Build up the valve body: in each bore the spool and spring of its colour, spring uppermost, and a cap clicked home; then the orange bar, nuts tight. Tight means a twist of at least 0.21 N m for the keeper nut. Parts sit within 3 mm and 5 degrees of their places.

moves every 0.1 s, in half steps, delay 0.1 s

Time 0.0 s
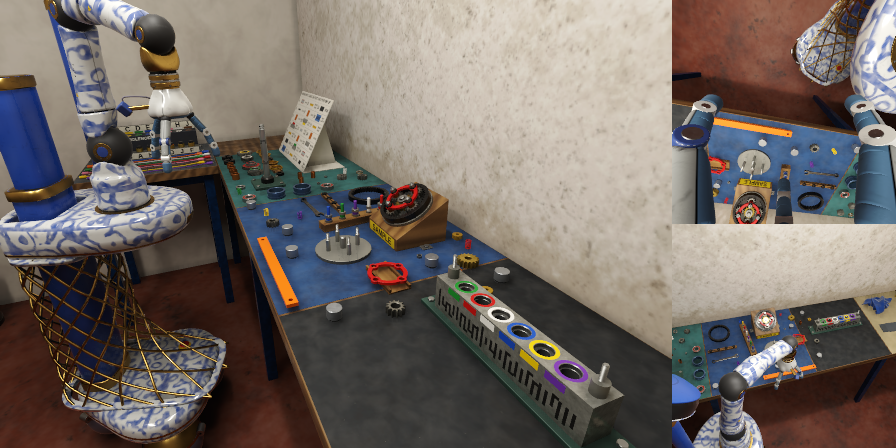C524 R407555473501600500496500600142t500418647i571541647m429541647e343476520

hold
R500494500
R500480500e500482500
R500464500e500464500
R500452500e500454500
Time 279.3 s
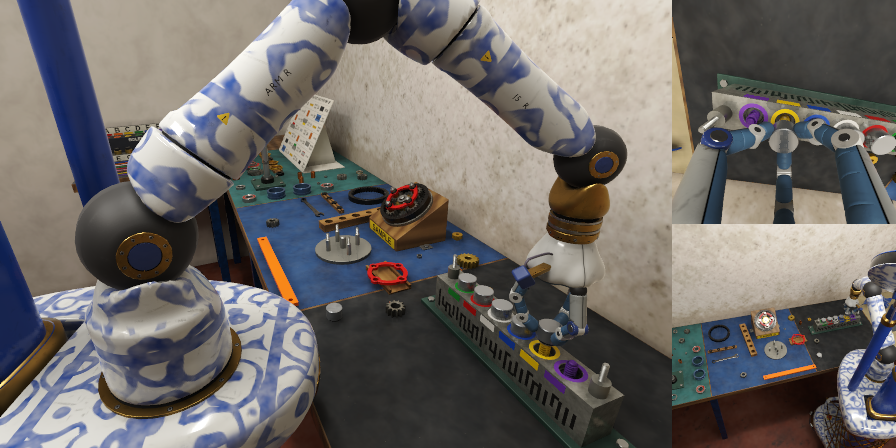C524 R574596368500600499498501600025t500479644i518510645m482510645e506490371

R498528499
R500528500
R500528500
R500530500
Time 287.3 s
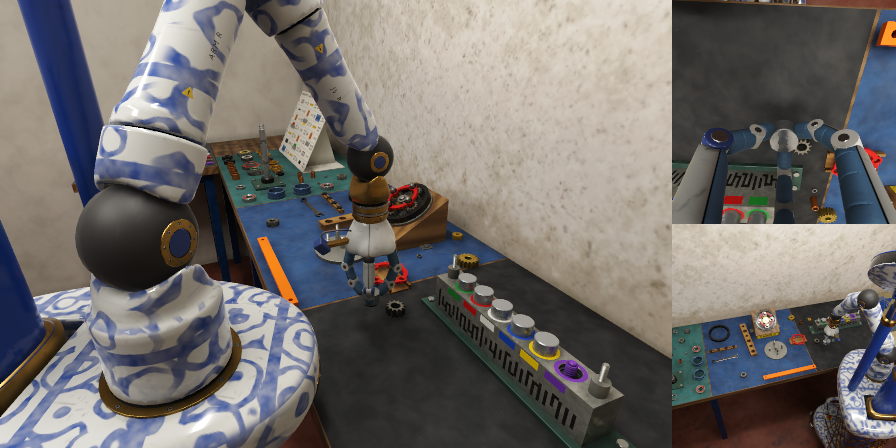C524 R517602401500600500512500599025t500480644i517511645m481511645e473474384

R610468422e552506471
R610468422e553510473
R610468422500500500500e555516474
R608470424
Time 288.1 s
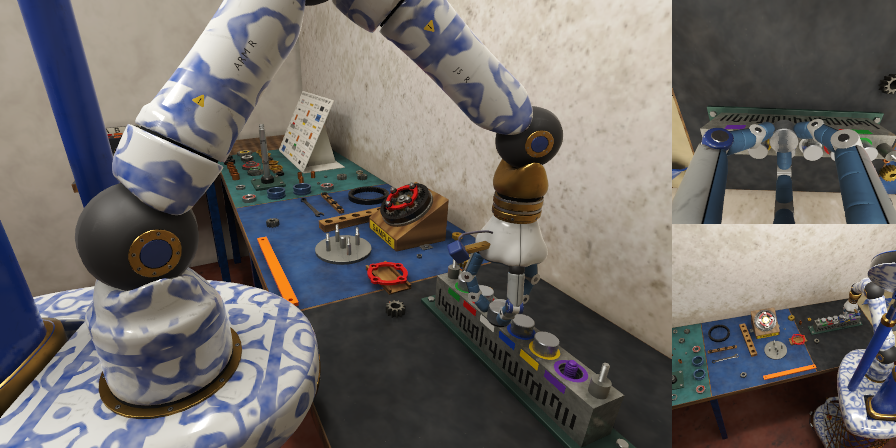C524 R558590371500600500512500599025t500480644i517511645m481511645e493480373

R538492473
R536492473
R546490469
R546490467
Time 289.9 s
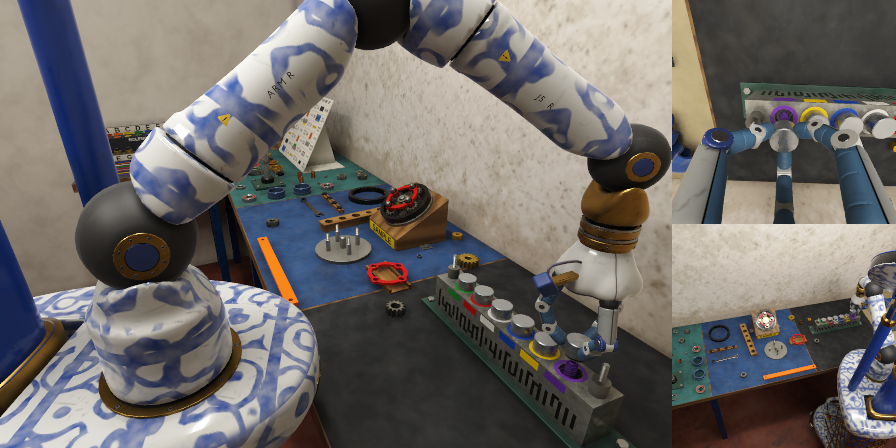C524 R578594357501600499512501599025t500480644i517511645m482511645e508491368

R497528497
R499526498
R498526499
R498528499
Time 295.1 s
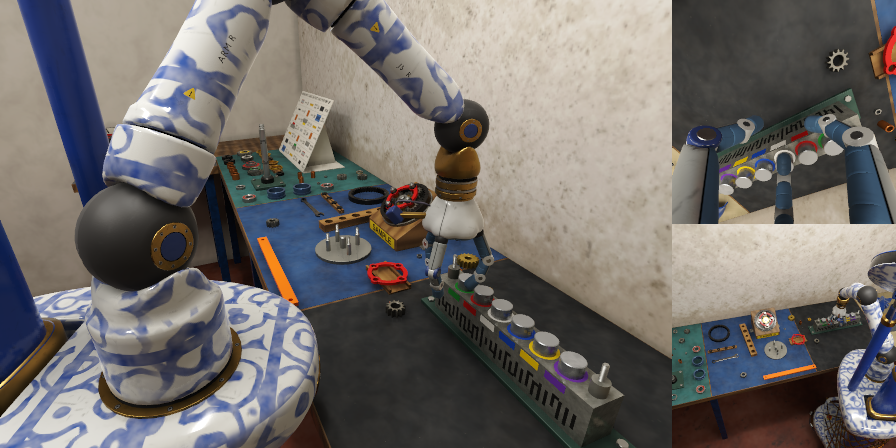C524 R542590393500600499561501579053t500465646i530518647m470517647e479477385

Rt500493503i506503502m494504502
Rt500478505i519511504m481511504
Rt500466503i532518502m467519502
Rt500462498i535520498m465520498
Rt500473496
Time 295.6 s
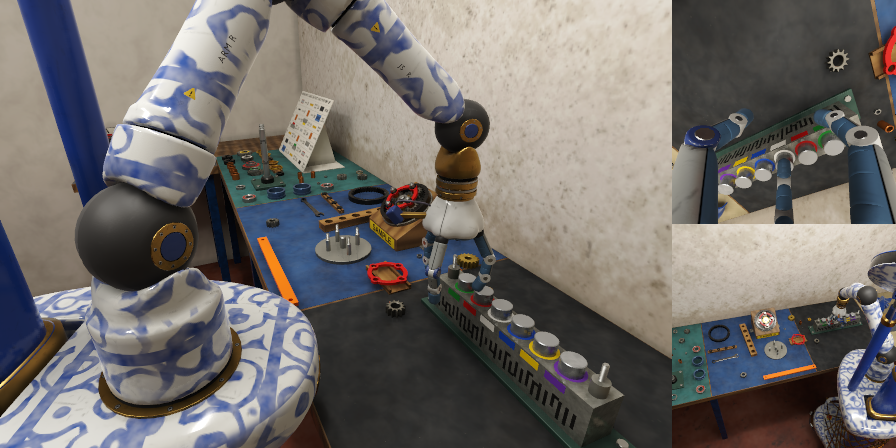C524 R542590393500600499561501579106t500439651i552530651m447531651e480478385

Rt500485496i513507496
Rt500495498
hold
R499498502500502500500t500505500i498499500m501499500
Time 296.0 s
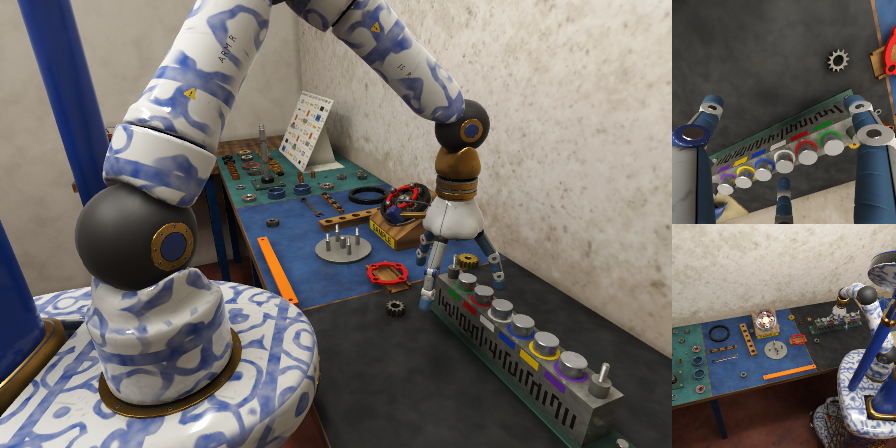C524 R542590393500600499561501579142t500418647i571541647m430541647e480478385

R485492517500504500500t500513500i493496500m507496500
R471486531500506500500i490494500m510494500
R460484539500506500500t500509499i491495499m509495499
R460486539500506500500t500506499i491495499m508495499
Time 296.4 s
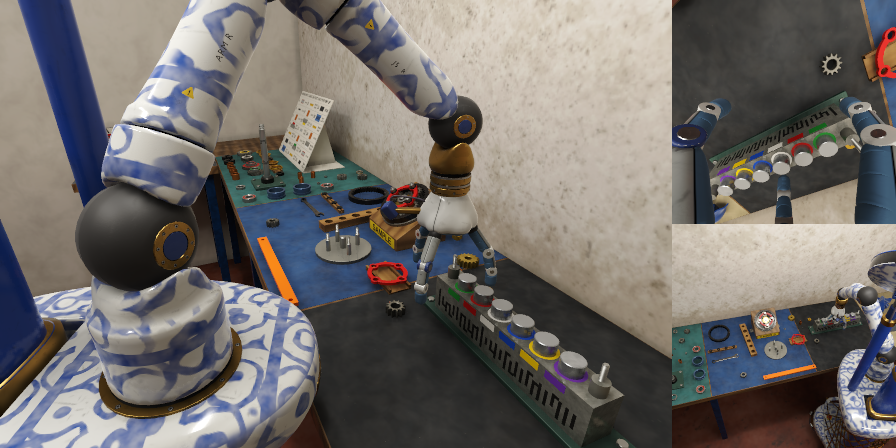C524 R538589397500600499564501577126t500430647i562536647m438536647e475476386

R468492533500504500500t500505500i491495500m509495500e470496511
R471498529500504500500t500505500i490494500m510494500
R459508543500508500500t500505500i489494500m510494500
R439514562500510500500t500507500i490494500m510495500
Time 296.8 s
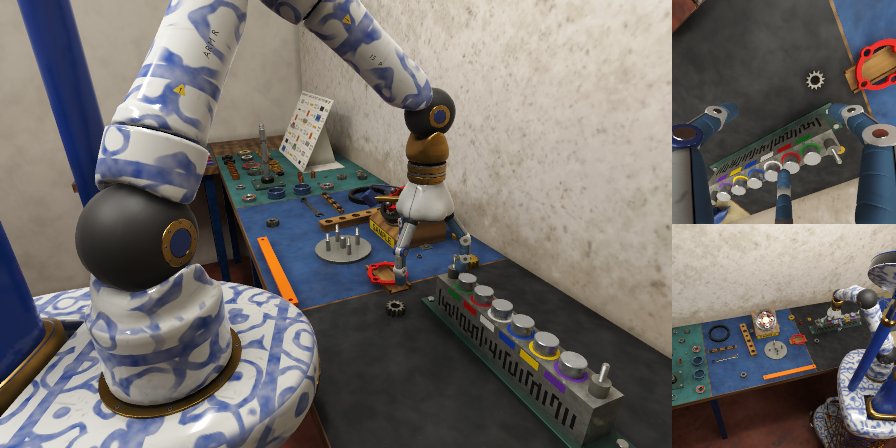C524 R531587404500600499567501575105t500437647i552530647m448530647e469475388

R420520580500512500500t500507500i490494500m510494500
R411522592500514500500t500508500i490494500m510494500
R408524595500516500500t500508500i490494500m510494500
R408524595502516501500t500508500i490494500m510494500e442520538
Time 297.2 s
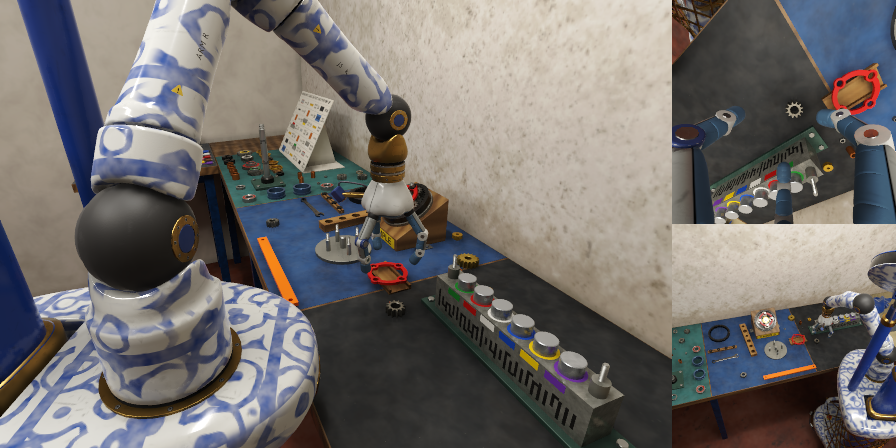C524 R515592422500600498573501568082t500446647i540523647m460523647e459477395

R408524593502516501500t500508500i496498500m505497500
R408522593502514499500t500511500i495498500m505497500
R410524594502514501500t500512500i497498500m504498500
R408524595502514501500t500501500
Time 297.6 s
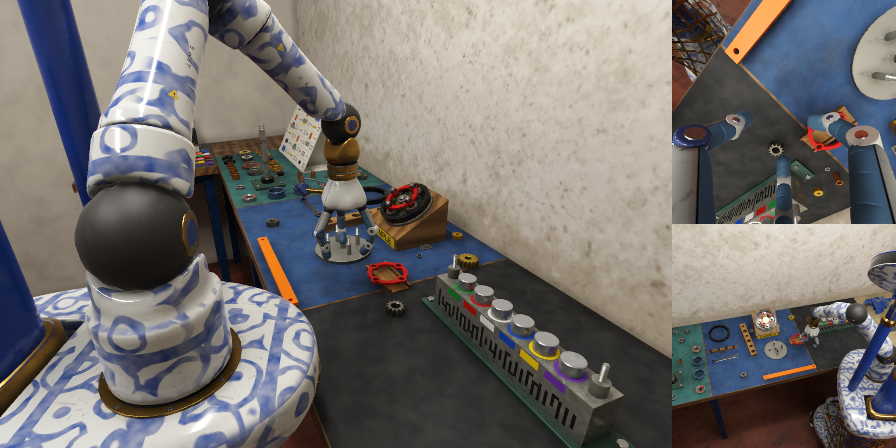C524 R496597441501600499580500559063t500457647i533519647m467519647e447483403

R408526595502516501500t500503499i492495498m508495498
R408524595502516501500t500504500i499500500m501500500e444550537
R408524593502514501500t500506499i497498499m504498499
R410526594502514501500t500501501i503502501m497502501
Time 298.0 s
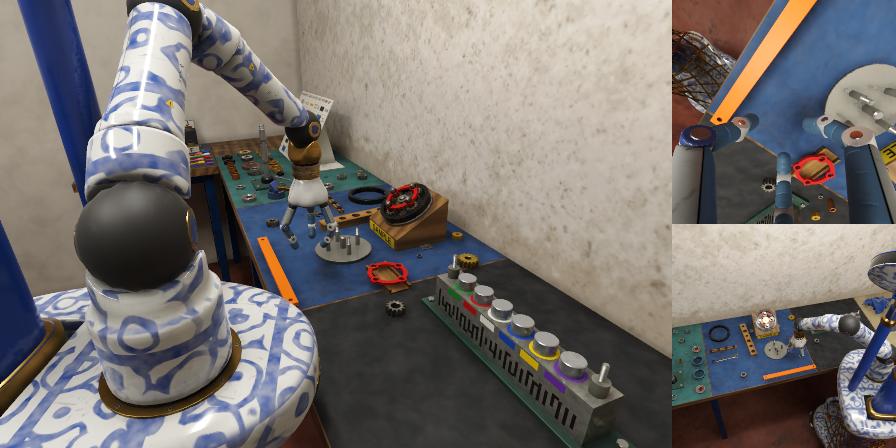C524 R476602462500600499587500550052t500462646i528516646m472516646e435494410

R410528594502516501500t500501500i501500500m499500500
R413530592502516501500i502501500m497501500
R424528581502512501500t500502500i501501500
R436524568502510501500
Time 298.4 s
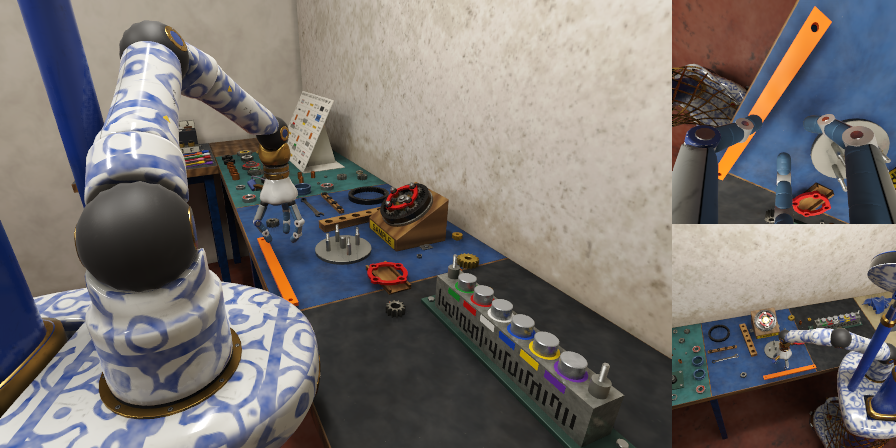C524 R457608481501600498592500540053t500464646i529517646m471517646e428508417

R456518548502508501500
R471512531e503524511
R488504515502502501500e509506505
R498500506e506500502
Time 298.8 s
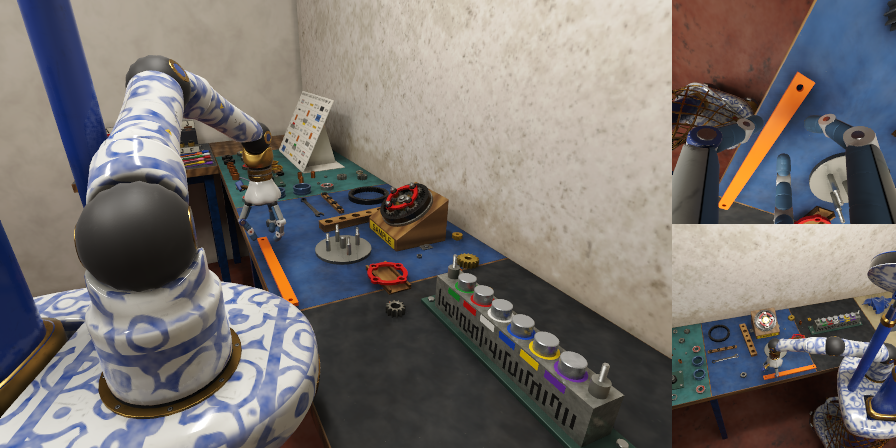C524 R448611490501600498593500536054t500465647i530517646m470517646e428514420

hold
hold
hold
hold
R510502478
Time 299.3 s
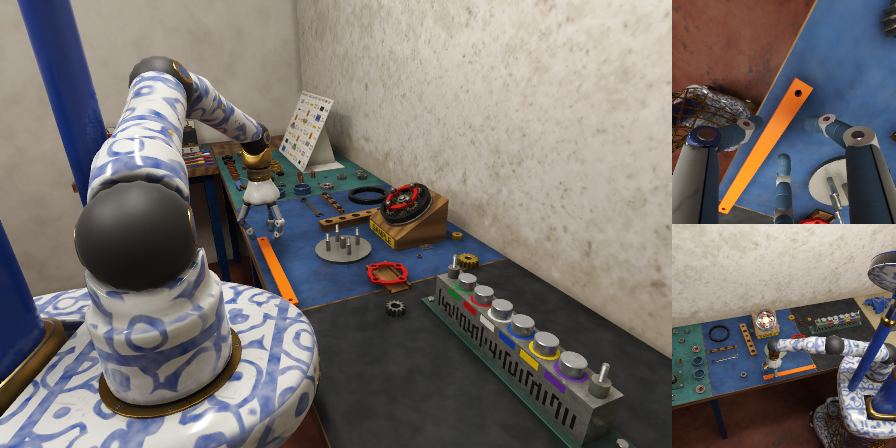C524 R448611490501600499593500536054t500465647i530517646m470517646e428514420

R518504455
R527506433
R530508421
R531508417
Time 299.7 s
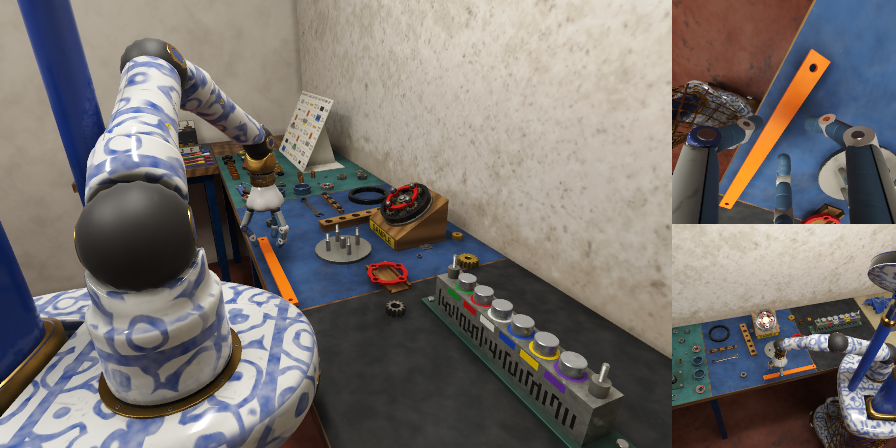C524 R453612480500600500593500536054t500465647i530517646m470517646e428508417

R531510424
R525520440
R517530461t500503500i498499500m502499500e502500501
R507532481m503499500
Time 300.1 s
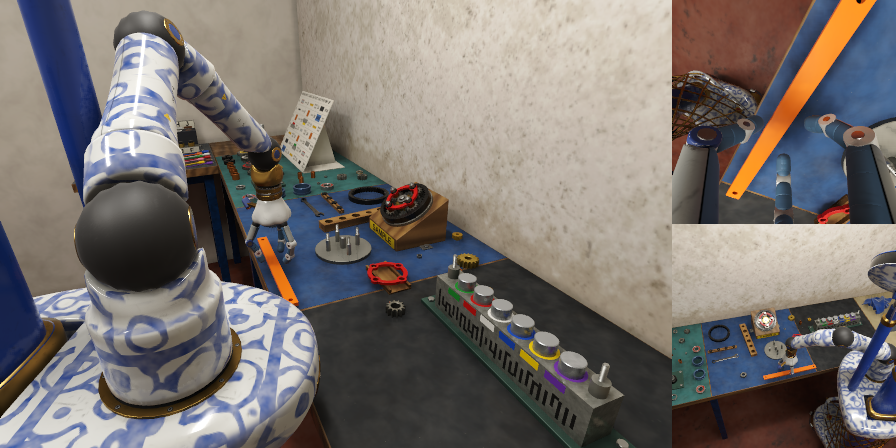C524 R458616466500600500593500536053t500465647i530517646m470517646e430499413

R502528494t500506498i493496498m507496498
R501516498t500501500i500499500m501500500
Ri500500501m500500501
R500500500i502501501
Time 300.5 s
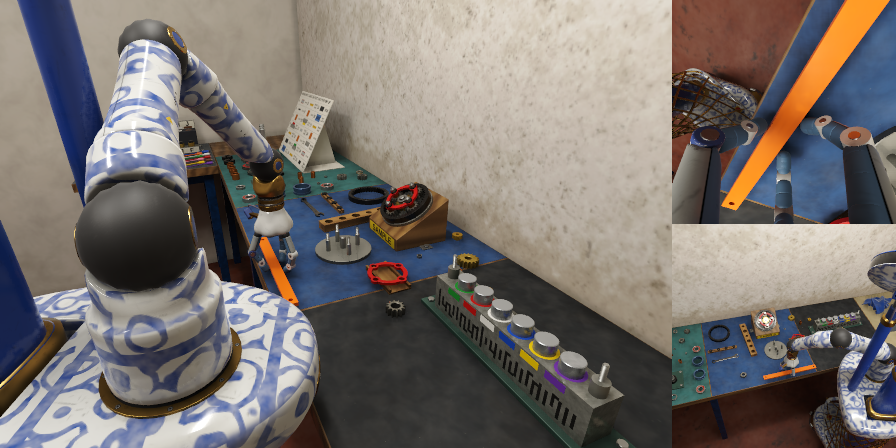C524 R459621465500600499593500536048t500468646i528516647m472516647e430502415

Rt500502501i499500501m501499501
Rt500508500i493496500m507496500
Rt500504500i498499500m502499500
Rt500505498i493496498m507496498
Rt500506497i491495496m509495496
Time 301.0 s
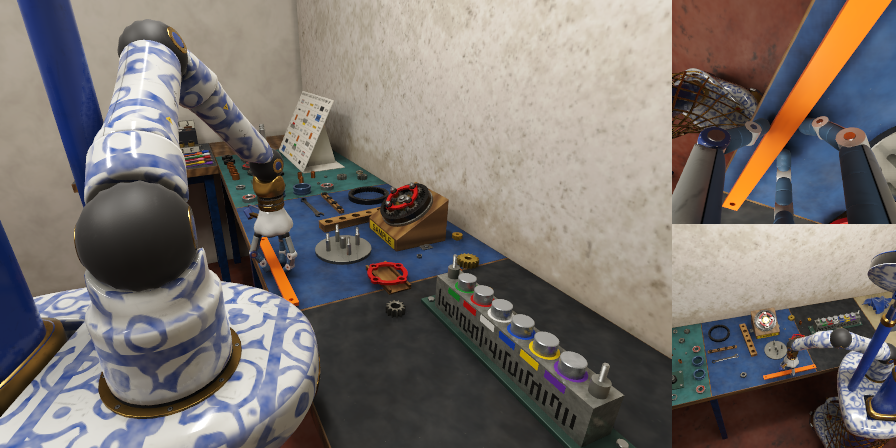C524 R459621465500600499593500536039t500473647i524514647m476514647e430502415

Rt500509496i488493495m512493495
Ri492494496m509494496
Rt500510497i494494498
Rt500511496i497494498m504494498
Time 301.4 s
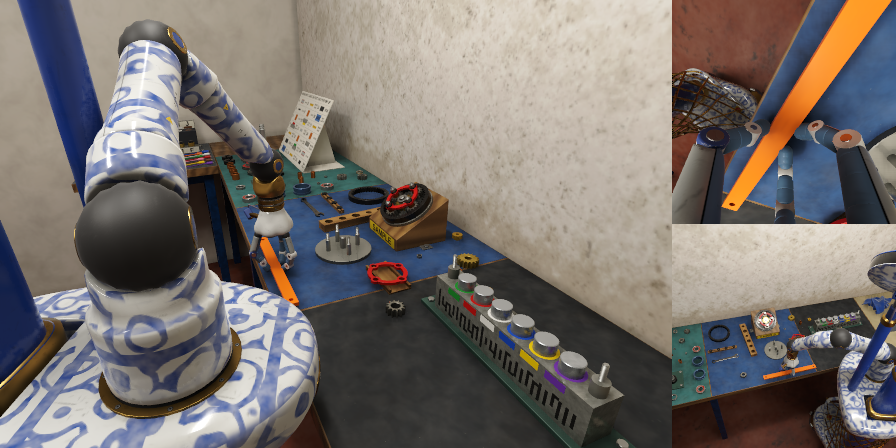C524 R459621465500600499593500536028t500474646i517512644m484512644e430502415

Rm503493498
Ri497493498
R500494500
R500476500i498493498m502492498
R500452500
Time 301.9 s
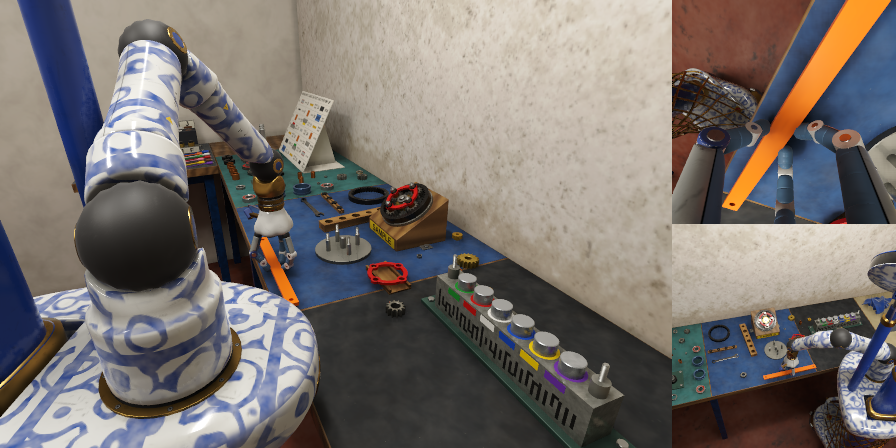C524 R459620465500600499593500536028t500474646i517511644m484512644e430501414

R505424497
R515408492
R538416475t500510496i499492498m501492498
R563436459
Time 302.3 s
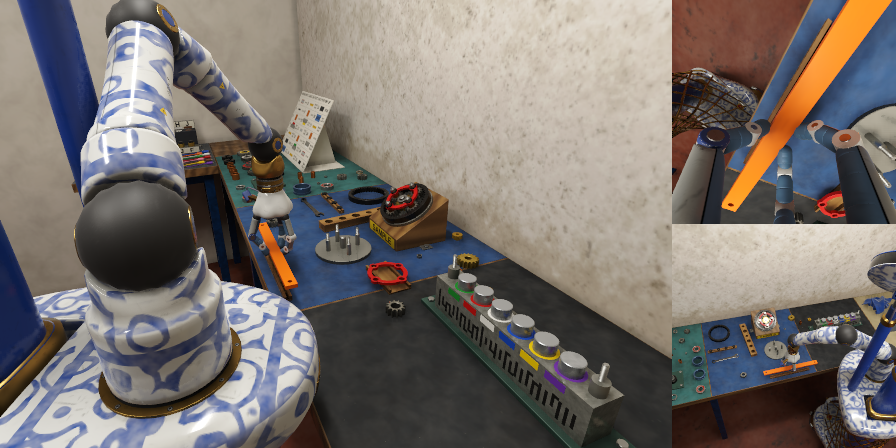C524 R461605463500600500593500536028t500474646i517511644m483511644e431490407

R588452443e536460473
R601458434
R602460430
R604460431t500511496i500493499m500493499
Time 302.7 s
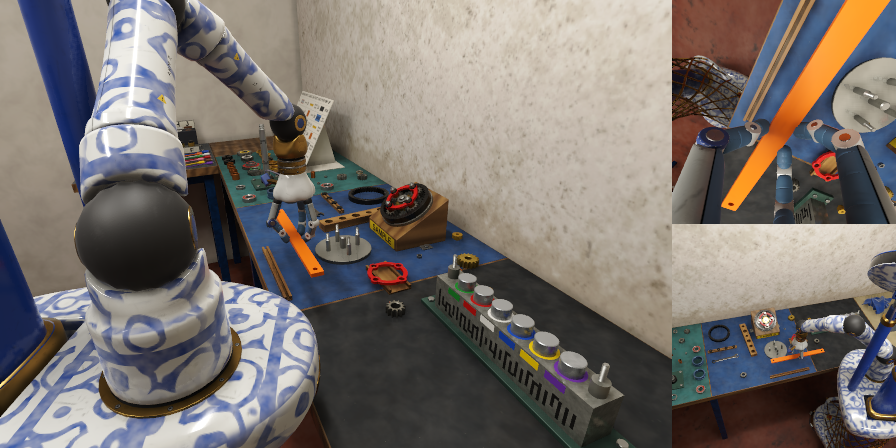C524 R476596453500600500593500535028t500473646i517511644m483510644e437484402

R604462431
R604464431
R606468431e548486482
R606472430e549492487
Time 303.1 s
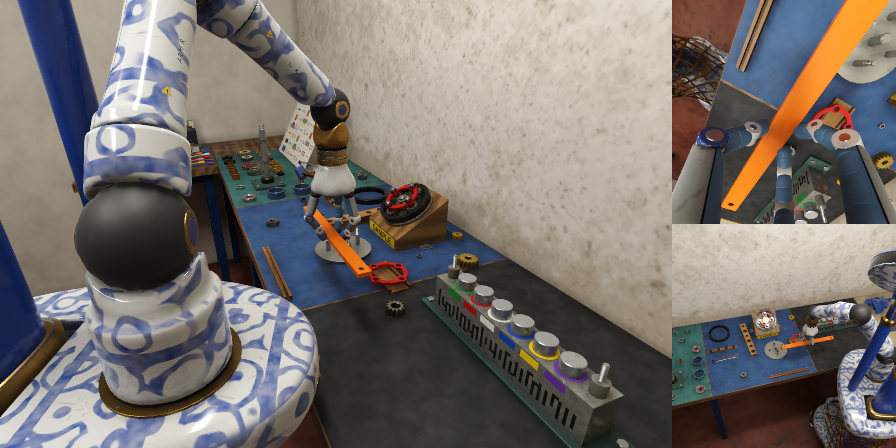C524 R501587437500600500593500536029t500473646i517510645m483510645e452477395

R606480430e555498490
R609484428e558504491
R609490428
R606492430500500500500
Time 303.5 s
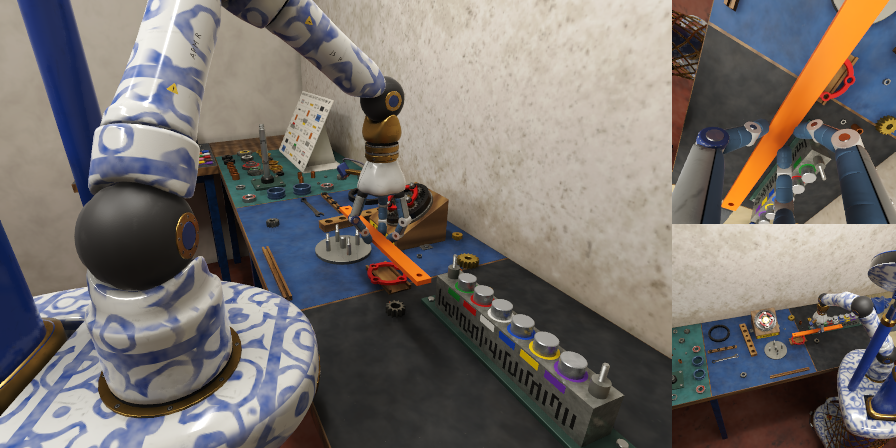C524 R524584422500600499593500535029t500473646i517510645m483510645e464477393

R608492430
R609492428
R607494428
R607494428e573532491
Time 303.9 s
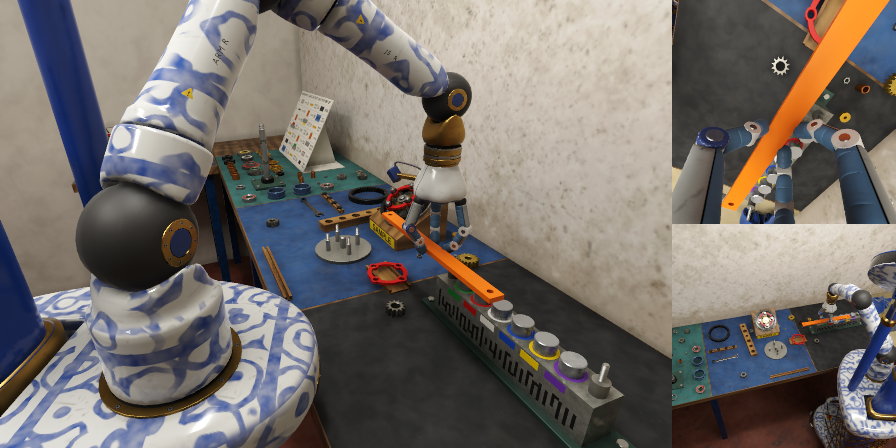C524 R546582407500600499593500536029t500473646i517510645m483510645e479481390

R606492430
R601494434
R586504443
R566516454
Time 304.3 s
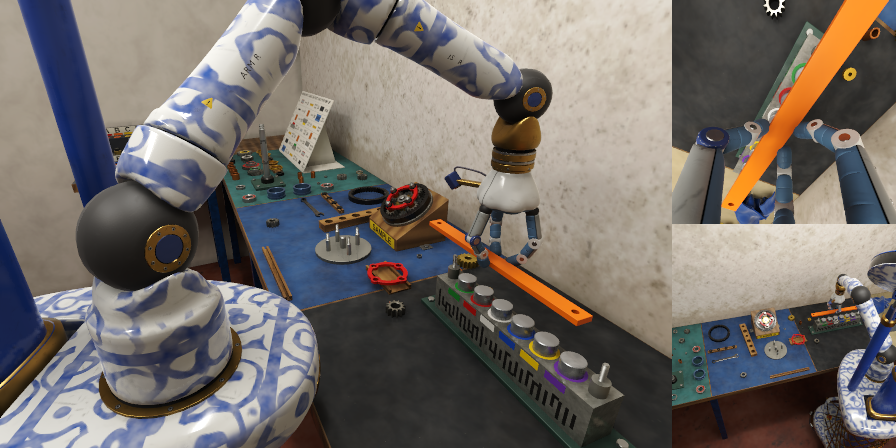C524 R566581394500600499593500536029t500473646i517510645m483510645e491487388

R538524473
R515526490
R502516499
R500506500500500500500
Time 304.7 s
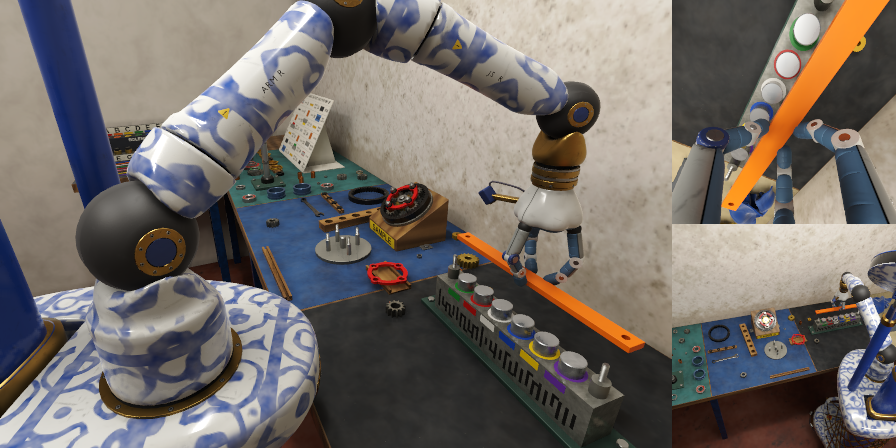C524 R575586387500600499593500536029t500473646i517510645m483510645e500493386

hold
hold
hold
R490502497
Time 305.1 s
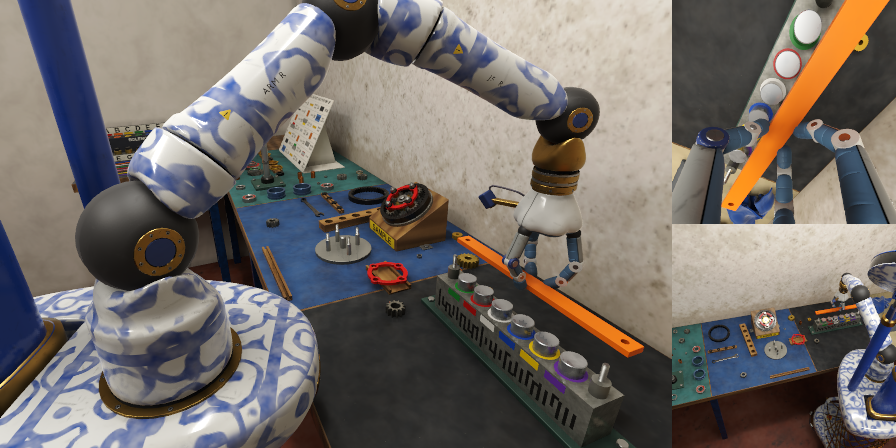C524 R575587387500600499593500536029t500473646i517510645m483510645e500493386

R483506493499498502500
R478508490t500512495
R478510490498500501500
R479510492498500501500
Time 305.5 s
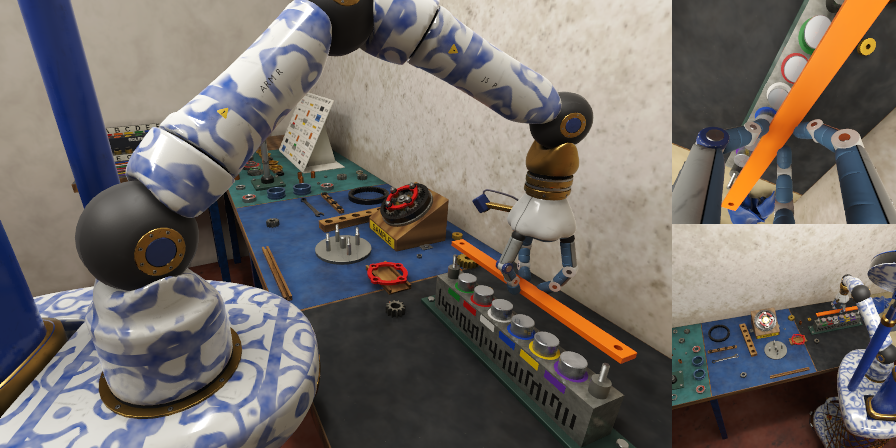C524 R571589385499600499593501536029t500473646i517510645m483510645e499492386

R483508493
R491504495499500502500e496502507
R497500497499500502500
hold
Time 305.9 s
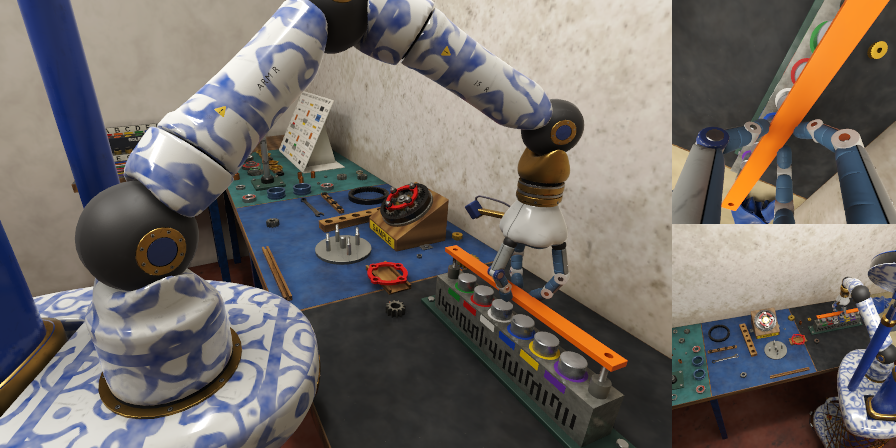C524 R569590385498600498593502536029t500473646i517510645m483510645e498492387

R500498500
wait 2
R500504500
R500510500
R501508498
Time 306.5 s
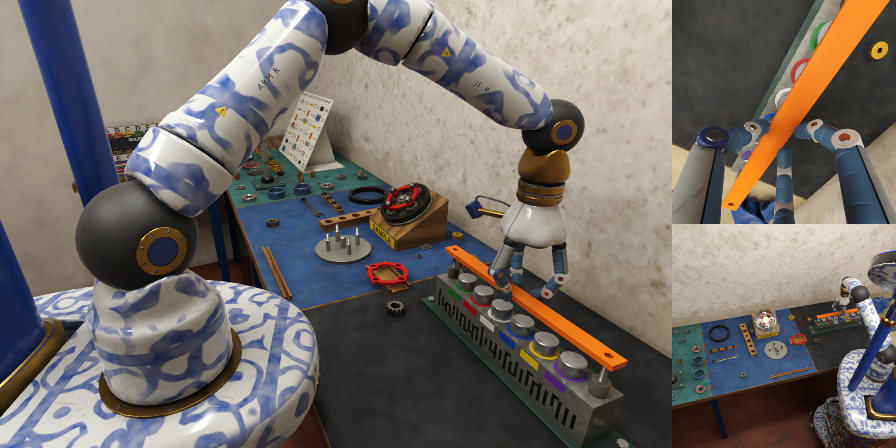C524 R569590385498600498593502536029t500473646i517510645m483510645e498492387

R501504496
hold
R502500501
R501498504
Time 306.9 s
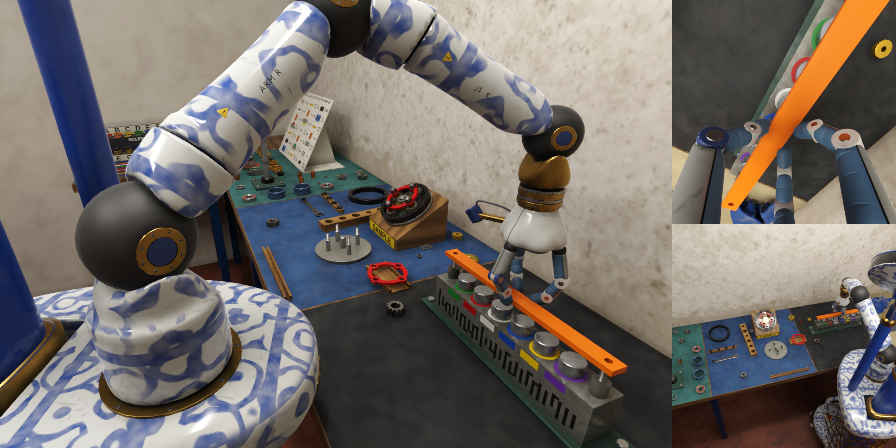C524 R569592384498600498593502536029t500473646i517510645m483510645e498493387

R499500504
R497498503500502500500
R496498501
R496498499500500500500
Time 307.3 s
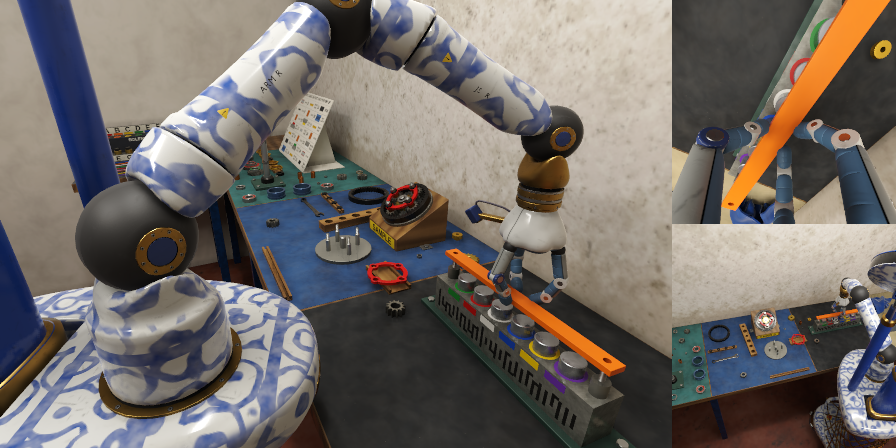C524 R569592385498600498593503536029t500473646i517510645m483510645e498493387

R496500499500498500500
R497500497500498500500
R499500496
R501500496
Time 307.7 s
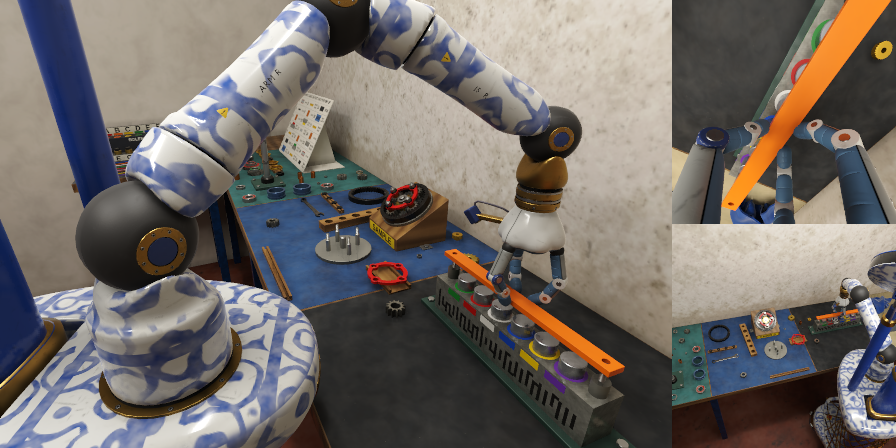C524 R569592385499600498593502537029t500474646i517511645m483510645e498492387

R503500497500502500500
R500504500
R499506502500500500500
R499506502
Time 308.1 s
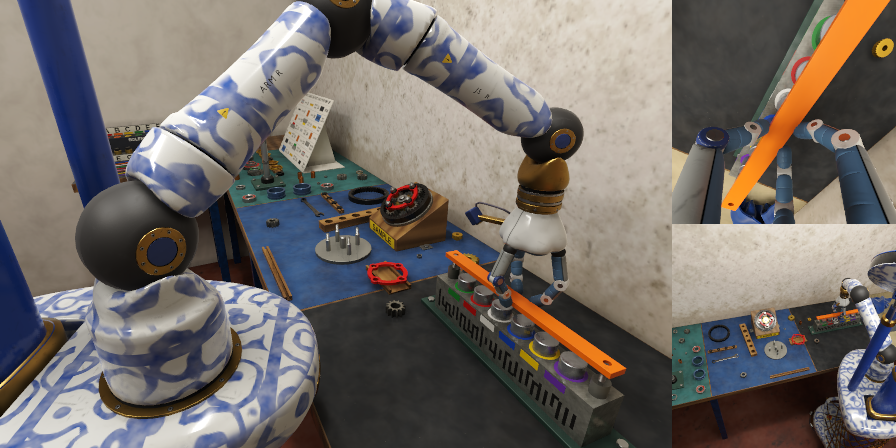C524 R569593384498600498593502536029t500473646i517511645m483510645e499493387

R500500500
hold
hold
hold
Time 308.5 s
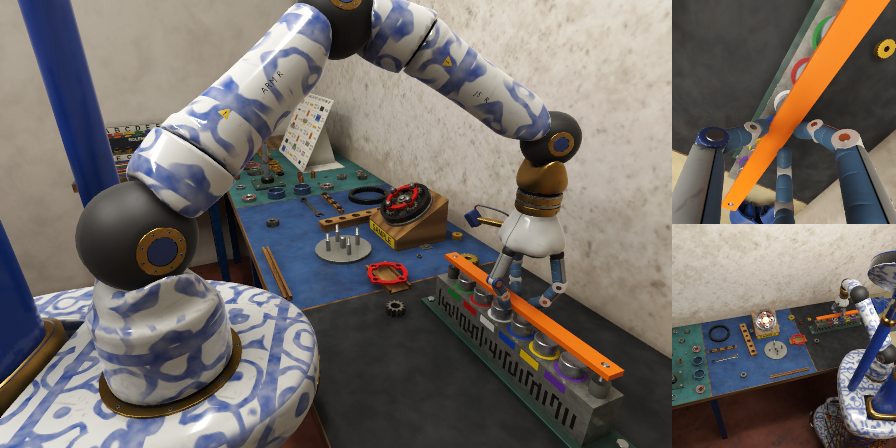C524 R569594385498600498593502536029t500473646i517511645m483510645e499493387

R500510500
R500520500
R500524500
R498518499
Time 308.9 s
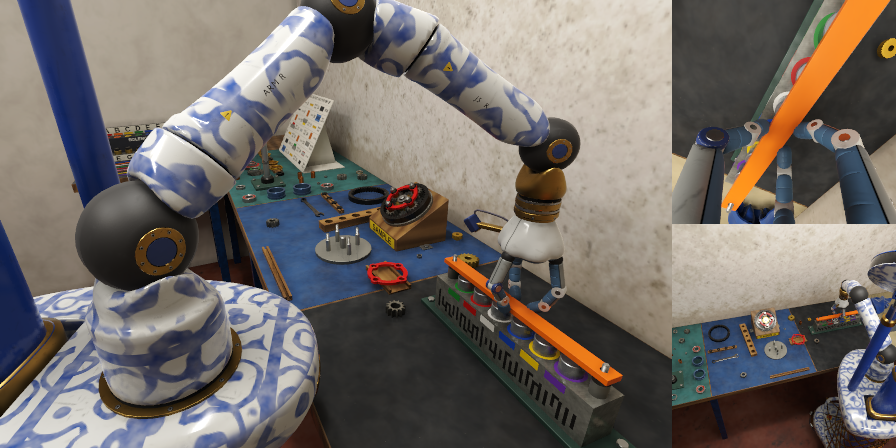C524 R569597385498600498593502536029t500473646i517511645m483510645e500495388

R499510498
hold
hold
Rt500509497i499496500m501496500
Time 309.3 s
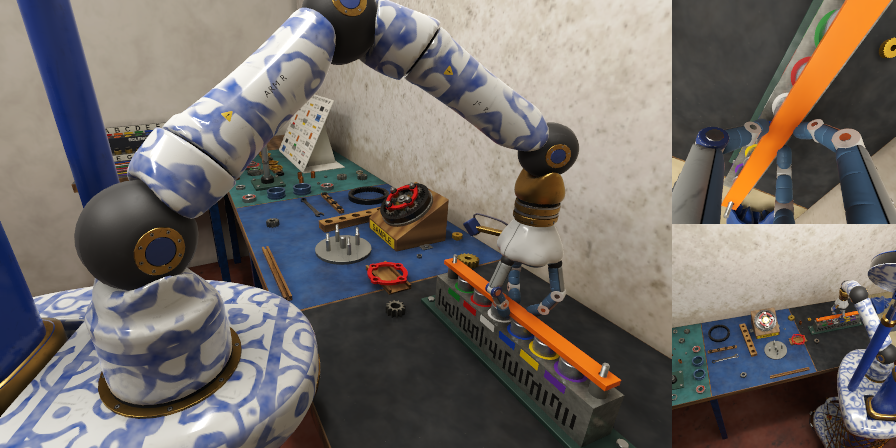C524 R569598385499600498593502536029t500473646i517510644m483510644e500495387

Rt500503499i500498500m500498500
R498510499t500499500i501500500m499500500
Rt500499500i501501500m499501500
Rt500499499i502501500m498501500
Rt500498500i503502501m497502501
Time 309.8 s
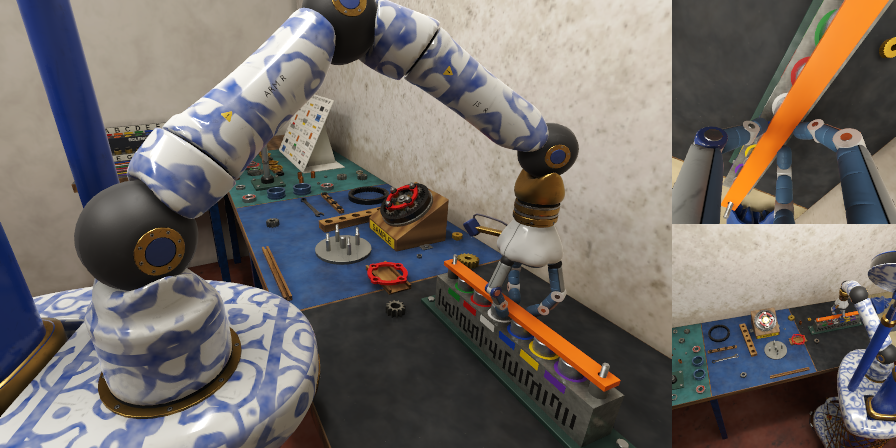C524 R569598385499600498593502536031t500471647i517511643m483510644e500495388

Rt500497499i505502501m495503501
Ri505503502m494503502
Rt500499500i506503502
Rt500501500i507503503m493503503
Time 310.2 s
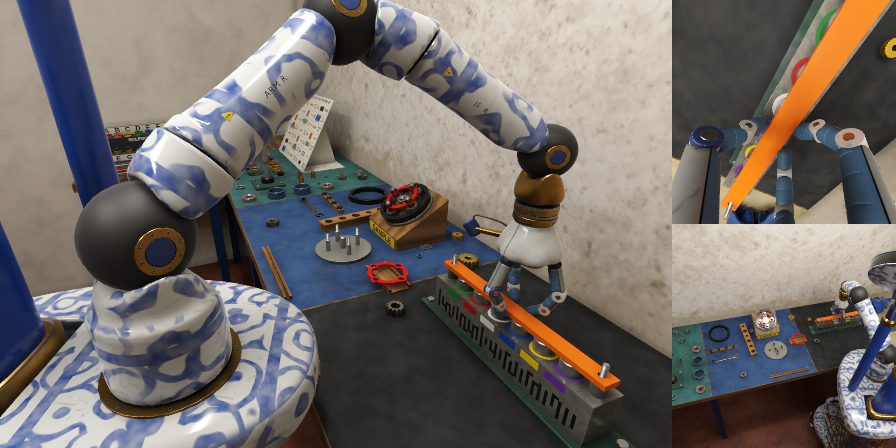C524 R569598385499600498593502536033t500468646i518511642m482511643e500495388

Ri508503503m492503503
R499504498i509504504m491504503
R497500497t500501500m490504504
R496486499i510504504
R497470503498494499500t500501501i508503505m494502504
R498462508500466500500i503501502m498501501
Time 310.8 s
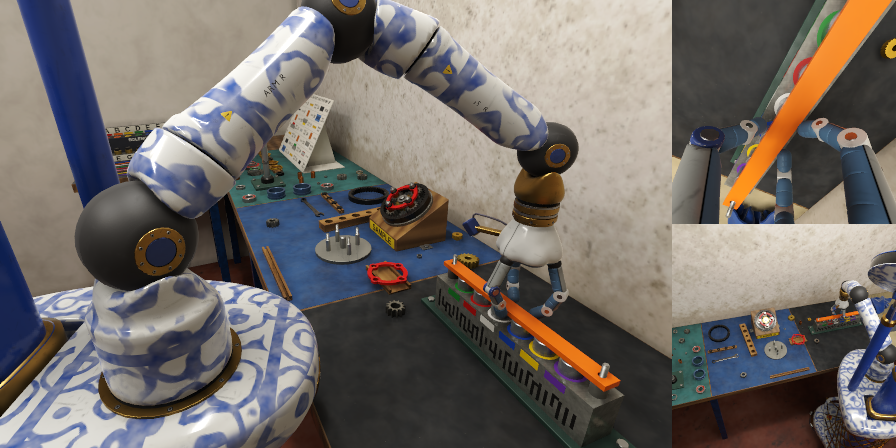C524 R569597384499600498593502536042t500469646i524514645m475514646e500494387

R494462513502438501500t500502500i495497499m505497499
R493468519501422502500t500502500i496498499m504498499e490476485
R491472525501416502500i497498499e489480487
R490476530502416501500t500505499i494497498m505497498e489482487
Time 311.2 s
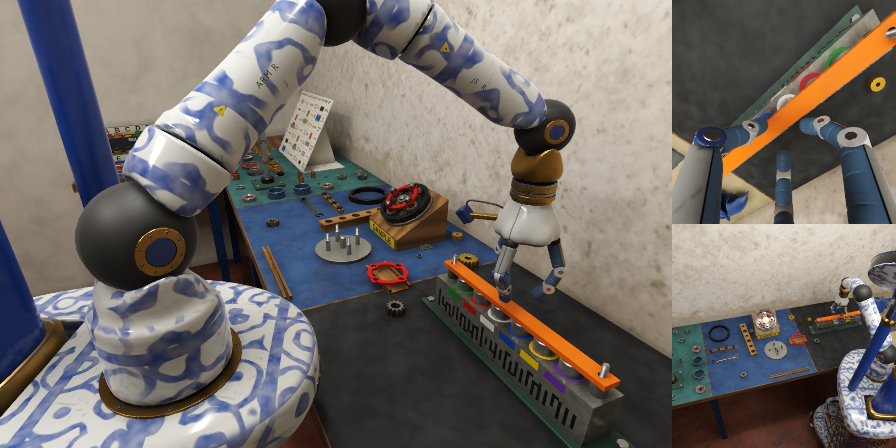C524 R567589388499600498568502573040t500471646i524514646m476513646e496488384

R490480530502418501500t500500501i499500500m500501500e492484485
R490484528502428501500t500503499i496498499m504498499e495486488
R492488523502440501500t500500501i502501501m499501501e496490491
R494494513502464501500t500501500
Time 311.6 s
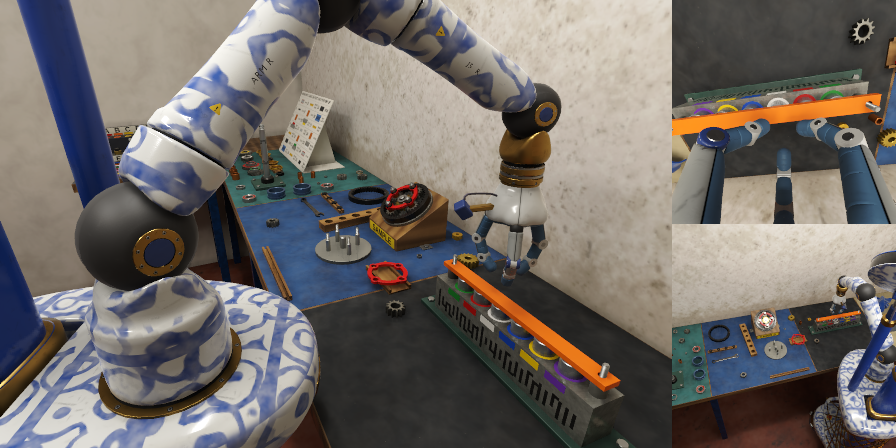C524 R565585394500600499519501598034t500474646i521512646m479512646e495485381

Ri502501501
R499500502500498500500
hold
hold
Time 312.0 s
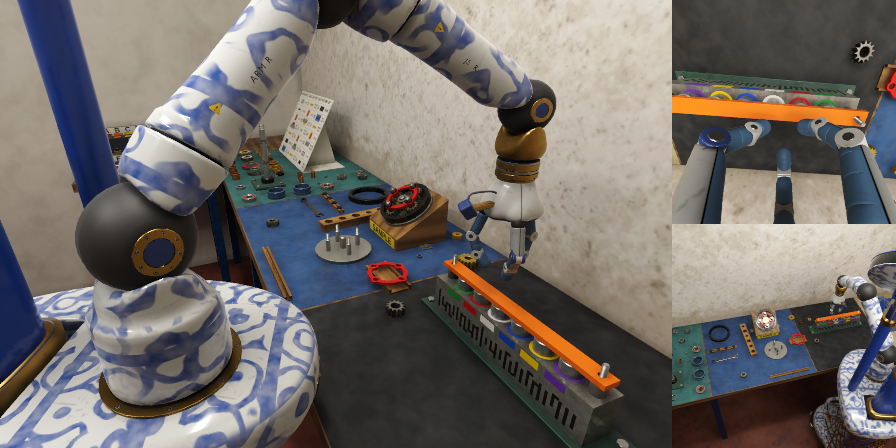C524 R565585395501600499508501600036t500474647i523513647m478513646e494485381

B500504500
B501510500
B502518500
B503524500
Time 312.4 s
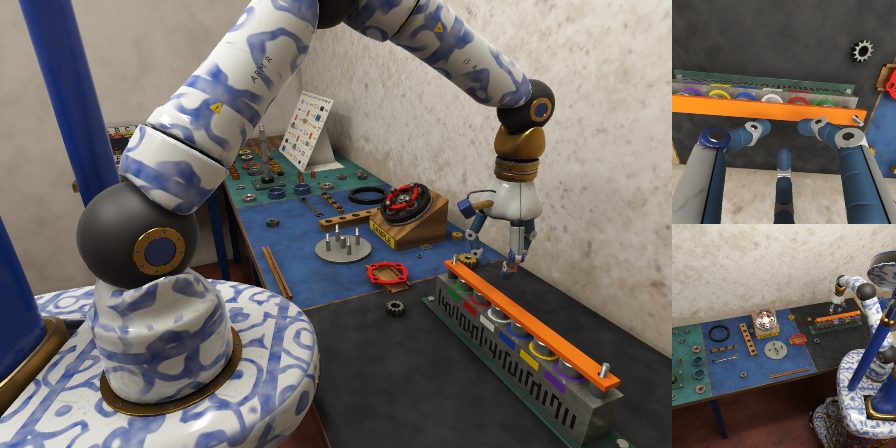C524 R565584396501600499508501600036t500474647i523513647m478513646e495485383

B504531500
B504537500
B504542500
B505546500
